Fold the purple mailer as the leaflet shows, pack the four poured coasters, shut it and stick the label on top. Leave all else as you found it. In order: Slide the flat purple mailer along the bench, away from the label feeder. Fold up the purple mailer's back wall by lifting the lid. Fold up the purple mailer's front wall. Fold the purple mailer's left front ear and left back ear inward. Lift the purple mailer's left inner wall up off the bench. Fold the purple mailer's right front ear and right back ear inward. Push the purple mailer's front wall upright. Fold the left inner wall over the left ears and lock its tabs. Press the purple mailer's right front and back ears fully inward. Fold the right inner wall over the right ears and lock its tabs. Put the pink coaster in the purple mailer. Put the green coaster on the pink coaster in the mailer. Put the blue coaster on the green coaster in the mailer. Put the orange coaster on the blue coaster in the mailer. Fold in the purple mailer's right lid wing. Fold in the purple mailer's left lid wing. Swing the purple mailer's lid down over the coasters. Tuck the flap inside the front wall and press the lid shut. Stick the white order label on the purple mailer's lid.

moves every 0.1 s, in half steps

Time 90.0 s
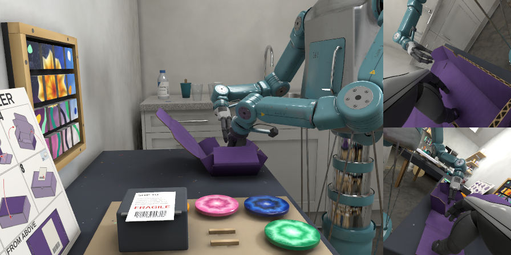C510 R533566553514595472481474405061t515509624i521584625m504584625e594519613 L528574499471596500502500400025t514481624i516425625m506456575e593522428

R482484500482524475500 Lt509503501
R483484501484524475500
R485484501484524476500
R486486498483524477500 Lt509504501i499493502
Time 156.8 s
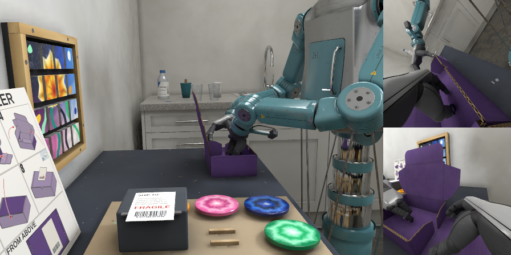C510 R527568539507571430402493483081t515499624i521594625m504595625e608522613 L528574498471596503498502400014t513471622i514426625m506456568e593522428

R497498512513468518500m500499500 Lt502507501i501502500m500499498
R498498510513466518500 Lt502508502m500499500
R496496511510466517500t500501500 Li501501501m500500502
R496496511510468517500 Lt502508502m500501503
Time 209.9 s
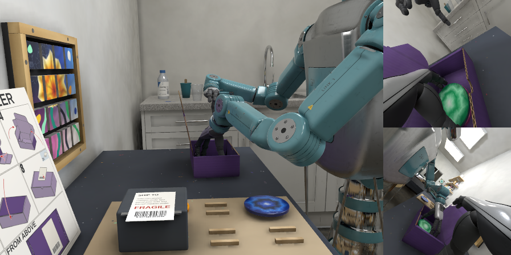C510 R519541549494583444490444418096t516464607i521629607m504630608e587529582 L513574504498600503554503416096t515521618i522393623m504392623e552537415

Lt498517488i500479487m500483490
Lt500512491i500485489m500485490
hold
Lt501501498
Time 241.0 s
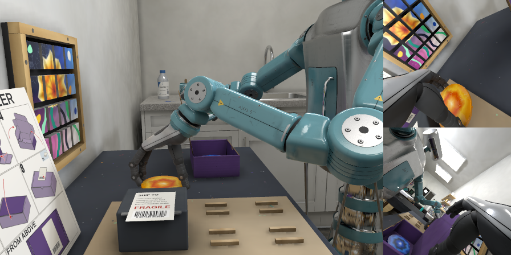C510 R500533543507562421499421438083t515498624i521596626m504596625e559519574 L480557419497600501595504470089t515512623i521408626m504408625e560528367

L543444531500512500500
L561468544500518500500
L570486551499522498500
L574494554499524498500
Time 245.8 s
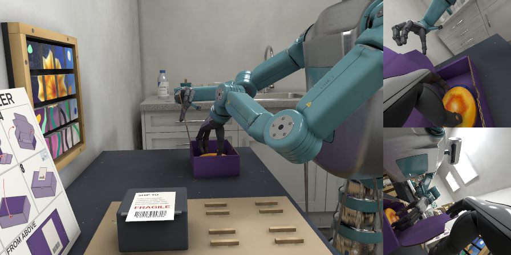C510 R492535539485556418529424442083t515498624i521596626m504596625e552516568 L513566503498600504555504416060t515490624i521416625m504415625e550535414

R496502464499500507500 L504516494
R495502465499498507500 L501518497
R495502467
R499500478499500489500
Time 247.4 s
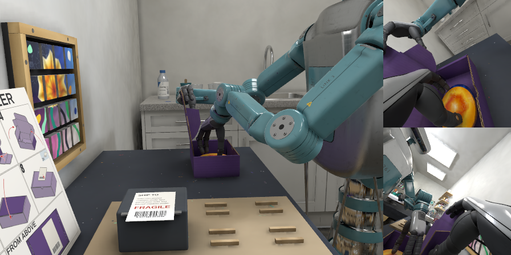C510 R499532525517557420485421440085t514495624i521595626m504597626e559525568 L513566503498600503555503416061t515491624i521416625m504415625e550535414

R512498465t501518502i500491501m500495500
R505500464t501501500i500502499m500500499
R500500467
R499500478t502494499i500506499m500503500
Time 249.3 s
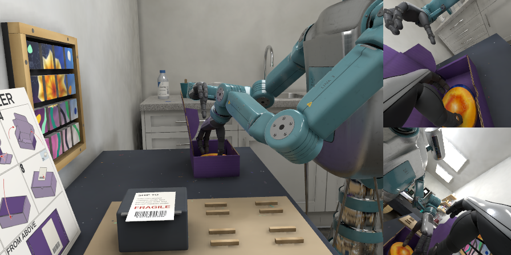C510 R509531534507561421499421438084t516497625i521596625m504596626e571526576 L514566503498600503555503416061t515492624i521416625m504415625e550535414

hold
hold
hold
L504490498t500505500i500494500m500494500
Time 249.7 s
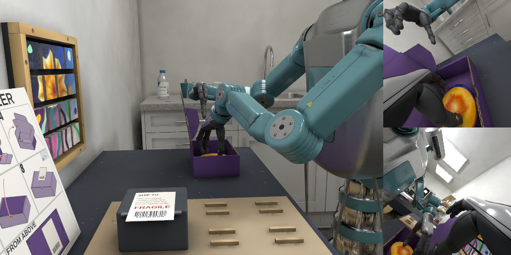C510 R509531534507561421499421438084t516497625i521596625m504596626e571526576 L514566503498600503555503416061t515492624i521416625m504415625e550535414

L506460499t500512500i500488500m500488500
L502428495509504505500t500518499i500484500m500484500
L499420483516510506500t500516498i500485499m500485500
L493438466523514507500t500509499
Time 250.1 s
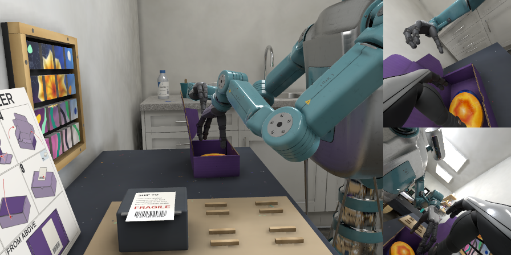C510 R509531534507561421499421438084t516497625i521596625m504596626e571526576 L514554501496600508552509415095t515509624i521398625m504399625e548533411

L489460454529516506500
L489472448532518507500
L488472446533518509500
L488474446531518510500
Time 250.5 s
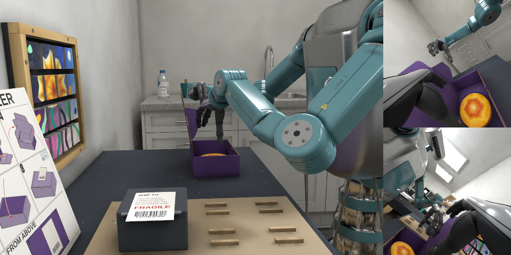C510 R509531534507561421499421438084t516497625i521596625m504596626e571526576 L512546492493595531540531414096t515512623i521395624m504395625e551535395

R500502496501500502500 L488476446530518508500
R511512477502500510500 L487476449532518507500
R525526455507500519500 L487476449532518507500
R535536439511500528500 L486476447533518509500
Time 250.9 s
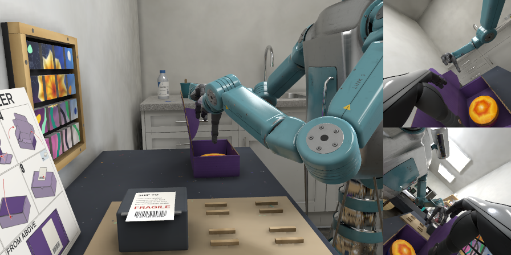C510 R511534529503564423504423437084t516497625i521596625m504596626e574529576 L509540481493585552526552419096t515512623i521395624m504395625e556534380

R539540428511502532500 L486476447531516510500
R537544423508502532500 L485476450531516510500
R534550422507500525500 L486476451531518510500
R523558423506500517500 L481482454529518515500
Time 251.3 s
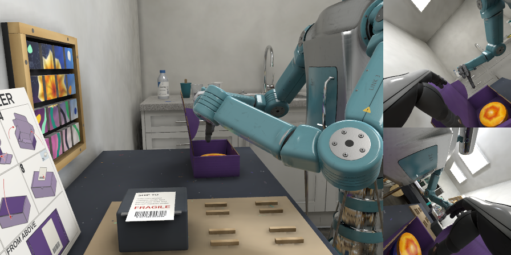C510 R518544514488568428519430431084t516497625i521596625m504596626e584537573 L506534471495570571513571431096t515512623i521395624m504395625e561535375

R514562427 L475490461524516522500
R507558444499500503500 L470498474516510530500
R502550462 L466506485510506535500
R501542478 L466514489504504536500
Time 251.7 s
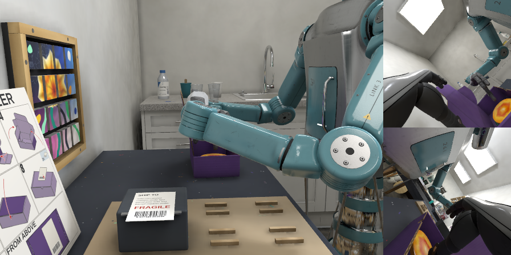C510 R520556501485568428522431431084t516497625i521596625m504596626e587542565 L499533465488558580492580441096t515512623i521395624m504395625e561538380

R499532489 L468514493500502533500
R501520497 L480508496501500522500
R502514499502500499500 L493504499
Rt503493499
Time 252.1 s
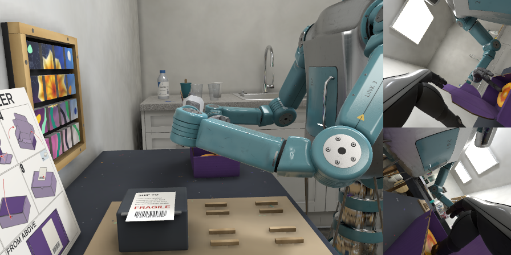C510 R520559500484568429523432430077t512504625i521596625m504596626e587543564 L495535464480555581479578442096t515512623i521395624m504395625e560538383

Rt504491499
R500508500t504489498
Rt505488498
Rt505486498
Rt506486498 L499500512
Rt506485498 L499500525
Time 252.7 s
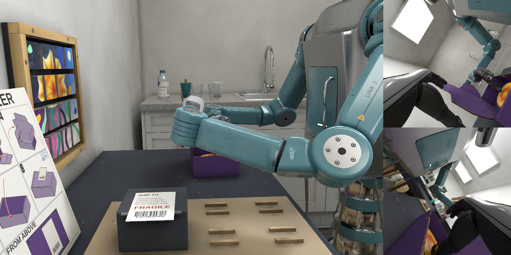C510 R520559500484568429523432430078t513503625i521596625m504596626e587543564 L495535465480555581479578442096t515512623i521395624m504395625e560538384

Rt507484497 L497500532e490498511
Rt507483497 L497500532
Rt507482497 L497500532
Rt508482497 L498500534499498498500
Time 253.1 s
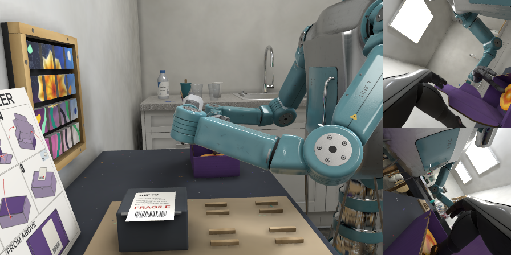C510 R520559500484568429523432430080t513502625i521596625m504596626e587543564 L495535471480555581479578442096t515512623i521395624m504395625e558538387

Rt508482497 L500498524499498487500
Rt508481496 L503496512501500473500
Rt508480495 L505494506502500466500
Rt509480495 L505494506503500463500
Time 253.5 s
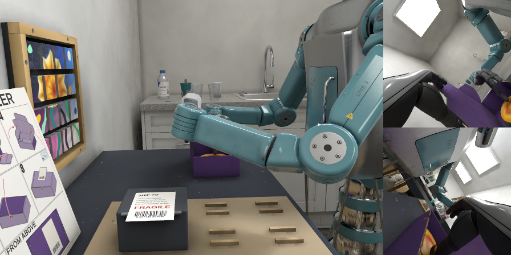C510 R520558500484568429523432430080t514501625i521596625m504596626e587543564 L496534474488557581492581442096t515513623i521395624m504395625e557537388

Rt509480495 L506494508503500463500t501499501
Rt509480495 L509494509501500464500t501498501m500499500
L513494514502500466500
Rt509480494 L516496519502498471500t503498501
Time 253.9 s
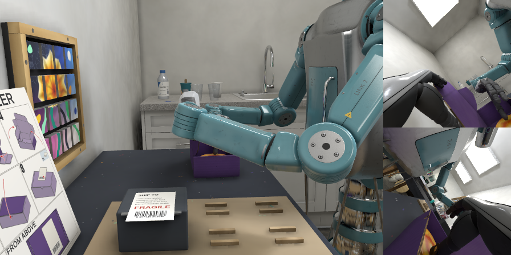C510 R520558500484568428523432430081t514500625i521596625m504596626e587543564 L498533476503557582512581443096t512513622i521395624m505394625e556537388

Rt509480494 L519496526500500482500t504497501m499499500
L519496531500500491500t505496501m499500500e501500502
Rt511483495 L514496535t505495502
Rt508485496 L511498537t504496501
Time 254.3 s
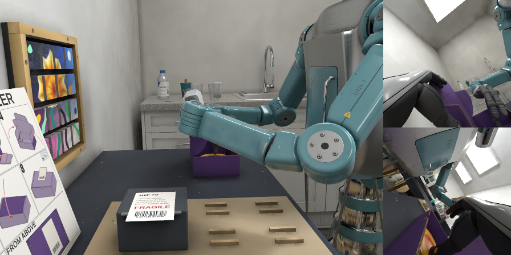C510 R520558500484568429523432430082t516499624i521596625m504596626e587543564 L502532482508557582520580443096t514515622i521395624m504394625e557537388

Rt508486496 L504500538t502495502i500501500m500502500
L500500538i501500500m501500500
Rt509484496 L497500526t502495502
Rt504484496 Li500499500m500499500
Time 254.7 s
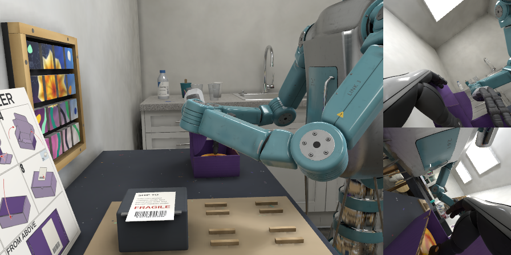C510 R520558500484568429523433430081t516500624i521596625m504596626e587543564 L503532488508557582520580443096t515514623i522395624m504395625e555538392

Rt503485496 L499502485t502495502
R502512504t502485496 L501502460499500503500
R501492511 L516498440497500512500t501496501
R499464525t501485496e499486525 L533494429495500522500t500497501
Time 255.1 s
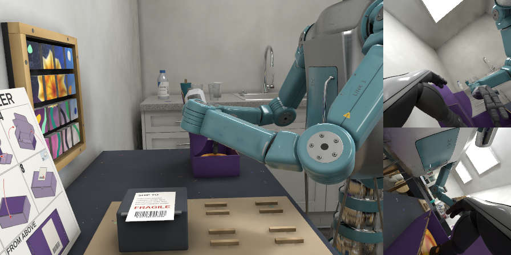C510 R520558501484569429523433430085t515496623i521596625m504596626e587543565 L504532481506558581517580442096t517510624i521395624m504394625e558538387

R493440545497500493500t498490496 L534494427495492518500t499500500
R487426561495500489500t498504502 L524498429498482505500t498502499
R480430576491500482500t499510504 L508506441502476495500t499503499e552498442
R476442584491498476500t501510504 L497510455503472488500t499503499e545496455
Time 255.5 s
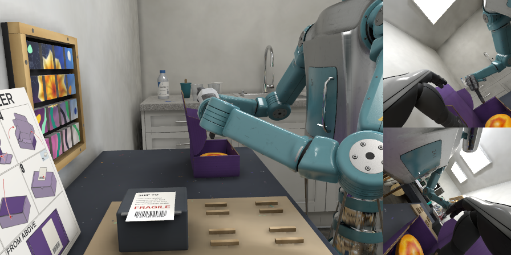C510 R518544513489567427517429432090t514491622i521596625m504596626e584537572 L508531467493559580518580442096t516510624i521395624m504394625e569538373

R472448591490498474500t503506502 L491512462505472482500
R469450590490500474500t500503501 L490510465505474482500
R468462583492508473500 L493506475503482488500
R467476575492516473500 L498504490
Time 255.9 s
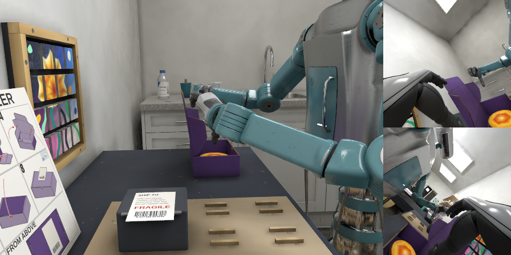C510 R512534531501563422502422437084t515497625i521596625m504596626e576530577 L506533460486558580537578450096t515512623i521395624m504394625e576538366

R465490563494524474500
R467500551496528478500
R469506543497528479500 L500500500
R470508539498528481500
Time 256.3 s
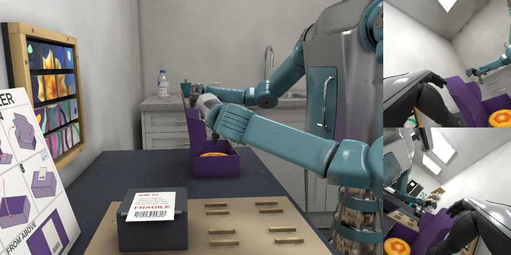C510 R505533543497560420477421443083t515498625i521596625m504596626e576527579 L506533459485558580538578450096t515512623i521395624m504394625e576538366

R479506525499520487500
R492502511
hold
hold
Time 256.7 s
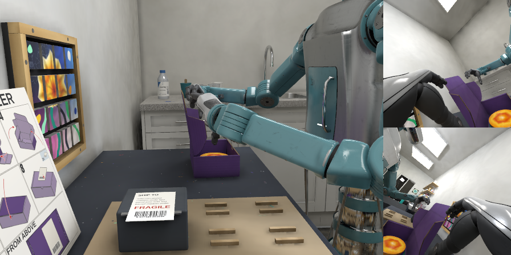C510 R502533546493559420468423446083t515498625i521596625m504596626e577527580 L506533459485558580538578450096t515512623i521395624m504394625e576538366

hold
hold
hold
R501500497
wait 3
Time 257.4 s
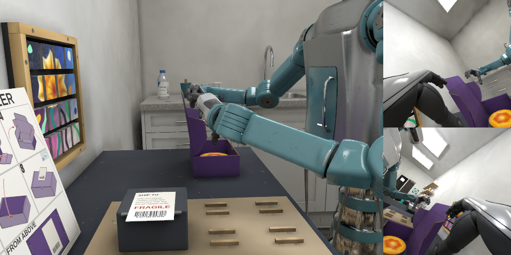C510 R502533546493559420468423445083t515498625i521596625m504596626e577527580 L506533459485558580538578450096t515512623i521395624m504394625e576538366

R474498488500502487500 L474498510502498486500t500497501i500504501m500504500
R449494476498502472500e453482489 L448494520504498471500t500491501i500505501m500505500
R435492460499502465500 L432492534506498466500t500491501i500506501m500505500
R442490448499502465500 L437490545504496467500i500505500m500505500
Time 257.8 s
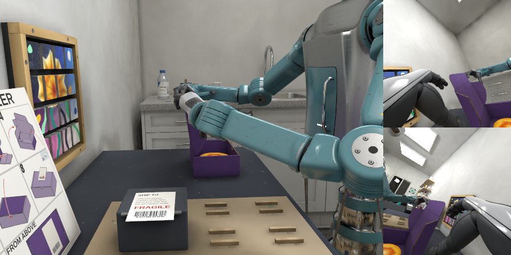C510 R492532539504559419453430446083t515498625i521596625m504596626e569524578 L496532465496558582553571453088t515503624i521401626m504399625e567536370

R471486434500502476500 L465486561502498477500i500504500m500505500
R498486426499502487500 L490484573500498487500t500492501i500505501
R512484432499502494500 L505482571501498493500t499500500i500501500
R517482448 L512482554t500502500
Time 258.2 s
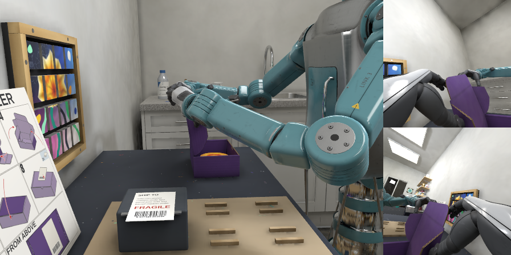C510 R492529525509558419446435447084t514497624i521596625m504596626e567526575 L494529479501557582560565454081t514501625i521405626m504403625e557533378

R529490468499500512500 L525490535500500513500i500498499e497498504
R542500485498500528500t502501500 L541498521499500527500
R548506495497500537500t502502500 L549506510499500536500
R548510499498500538500t503503500 L551510505498500538500t502499500
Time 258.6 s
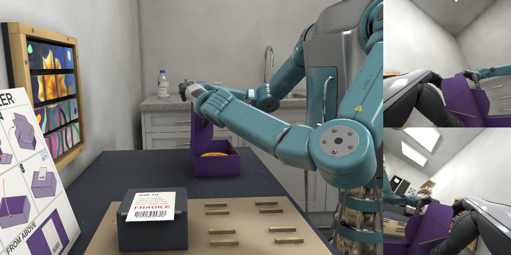C510 R500529522497558419460425448085t514496624i521596625m504596626e576530575 L502528482489557581546575453085t514504624i521404625m504404625e559534377

R547512502498500538500e555524503 L547514502498500538500t502498500
R547514502496500537500e552524498 L546516503498500538500t502498500
R545518501496498537500 L543518502498500538500
R540522501497498537500t502501501 L539522504498500538500t502499500
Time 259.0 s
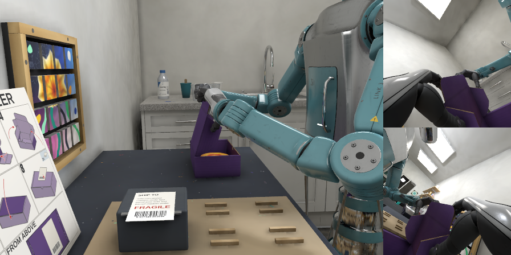C510 R509532523482554418482416449083t515498624i521596625m504596626e587536575 L511532483474553580523584452084t515502624i521404625m504404625e568539376

R536526501498500538500 L537526504500500538500
R533530500498500538500t502501501 L535528504500500538500
R533534500497498537500 L532532503498500538500t501499501
R530536499499498536500 L529534502496500537500
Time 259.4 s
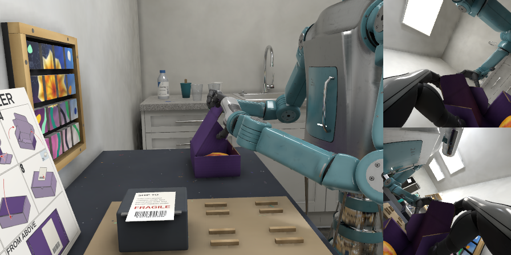C510 R516537523468546417506414450083t516498625i521596625m504596626e594541570 L518537483460545580499587451084t516503624i521403625m504404625e582548382

R529536502509496529500t500501500 L529534502487504528500t500499501
R529532504523496520500 L529532500475506516500
R523524507533494509500 L524524495467506505500t499500500
R520518506537494498500e512472541 L522518494465506496500
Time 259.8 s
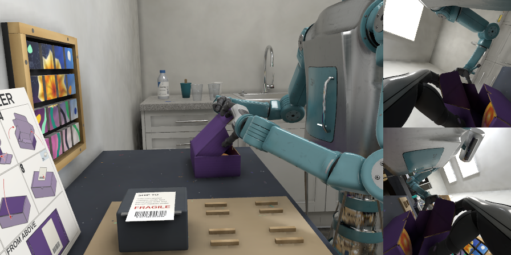C510 R521543525465556425518425436083t516499625i521596625m504596626e599541571 L523543482458555572489576436084t516502625i521403625m504404625e582546377

R519516507538496496500t499499500e511468543 L520514495465504492500
R517516508537498494500 L518516496463502491500
R516518506537498494500 L516516497462502489500i500502501
R515520504537498494500i500498501 L514520496462500489500
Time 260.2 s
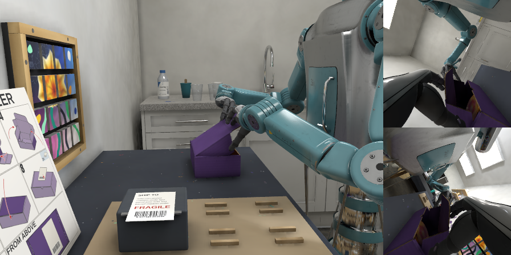C510 R525548527469575442516444419084t515497625i521597625m504596626e601534579 L527547481464575555492557418084t515502625i521403625m504404625e577543375

R517524503539500495500 L514524498462498489500i501502501
R519528502538502496500 L518528500464498490500
R527536501534502493500 L525536501466498489500
R536544501530500493500i500497501 L537544503471500489500
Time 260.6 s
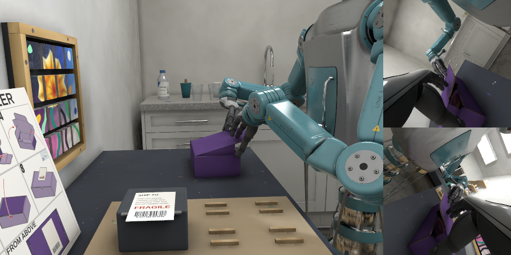C510 R530555528472589464513467407084t515497625i521597626m504596626e603529585 L532555480469589534496535406083t515502625i521404626m504404625e573544381

R545540501522500494500i501497500 L546540503478500491500i500501500
R547530502514500496500 L546530503486500493500i500501499
R529516502508500498500 L530516503
Ri501500500 L512506503497500499500
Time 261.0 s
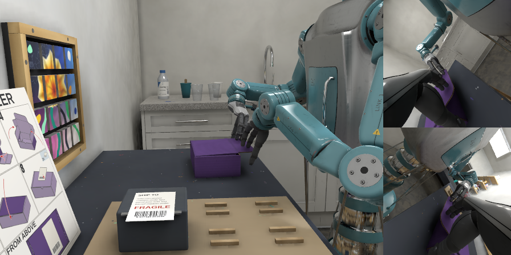C510 R537560528474593473513475404083t515497625i521595626m504596626e610526587 L540560480472592526498526404083t515502625i521405625m504404625e576547383

R500502500 Li500499500
hold
R502502499 L500500500
R502512499i500501500 L500510500
R501522502 L503522501
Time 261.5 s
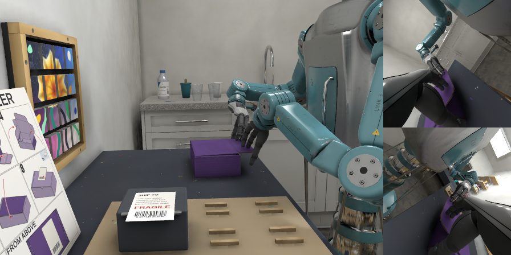C510 R537561528474593473513475404083t515497625i521595626m504596626e610526586 L540561480472593526498526403083t515502625i521404625m504404625e577547383

R500526500 L502526499
R497524499 L498522501
R496526500 L496524500
R494528501 L493526499
